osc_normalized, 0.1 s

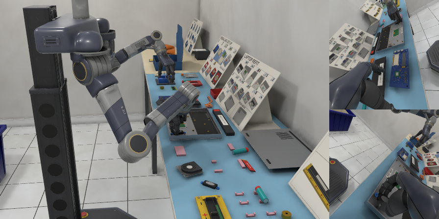R 385 -50 30, 0 2 -100, -16 99 2, 16, tips 15 30 124, 24 61 125, 6 61 125, -9 40 61, -21 39 55. L 394 473 114, -1 0 -100, -50 87 0, 96, tips 15 9 124, 23 -103 125, 7 -103 125, -10 -41 66, -22 -39 59. Base. Camera 219 -1321 620, 9 93 -36, 100 -10 0

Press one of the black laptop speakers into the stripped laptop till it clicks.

[0.000, 0.000, 0.000, 0.000, 0.000, 0.000, 0.97, 0.000, 0.000, 0.000, 0.000, 0.000, 0.000, 0.000, 0.000, 0.000, 0.000, 0.000, 0.000, 0.000, 0.000, 0.000, 0.000, 0.000, 0.000, 0.000, 0.000, 0.000, -1.00, 0.000, 0.000, 0.000, 0.000, 0.000, 0.000, 0.000, 0.000, 0.000, 0.000, 0.000, 0.000, 0.000, 0.000, 0.000, 0.000, 0.000, 0.000]
